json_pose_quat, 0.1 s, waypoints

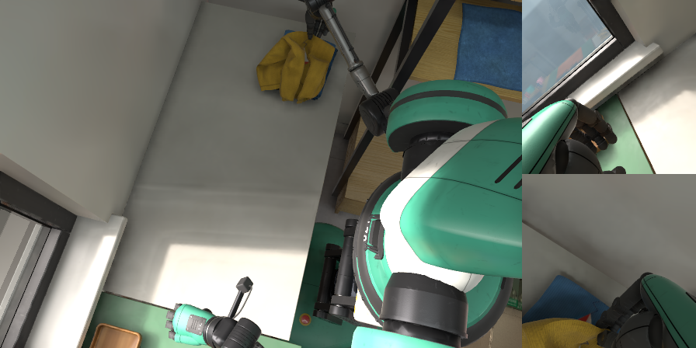R 299 -646 123, 3 23 -97, -10 -97 -23, 0, tips 13 37 124, 21 49 125, 4 50 127, -12 47 122, -27 49 109. L 405 215 161, 13 0 -99, -99 1 -13, 28, tips 15 -25 124, 21 -68 126, 4 -68 125, -12 -69 122, -27 -70 110. Base. Camera 247 195 1199, 8 -32 -94, -97 -24 0
{"right": {"position": [0.299, -0.646, 0.123], "rotation": [0.116, -0.992, 0.049, -0.009], "gripper": 0.000, "thumb": [0.013, 0.037, 0.124], "index": [0.021, 0.049, 0.125], "middle": [0.004, 0.050, 0.127], "ring": [-0.012, 0.047, 0.122], "little": [-0.027, 0.049, 0.109]}, "left": {"position": [0.405, 0.215, 0.161], "rotation": [0.047, -0.700, 0.711, -0.048], "gripper": 0.028, "thumb": [0.015, -0.025, 0.124], "index": [0.021, -0.068, 0.126], "middle": [0.004, -0.068, 0.125], "ring": [-0.012, -0.069, 0.122], "little": [-0.027, -0.070, 0.110]}, "base": [0.000, 0.000, 0.000]}

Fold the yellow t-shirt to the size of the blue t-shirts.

{"right": {"position": [0.303, -0.619, 0.163], "rotation": [0.083, -0.995, 0.050, -0.005], "thumb": [0.022, 0.083, 0.096], "index": [0.017, 0.022, 0.110], "middle": [0.005, 0.034, 0.118]}, "left": {"position": [0.404, 0.215, 0.160], "rotation": [0.045, -0.699, 0.712, -0.051], "thumb": [0.015, -0.026, 0.125], "middle": [0.004, -0.069, 0.126], "little": [-0.027, -0.071, 0.110]}}
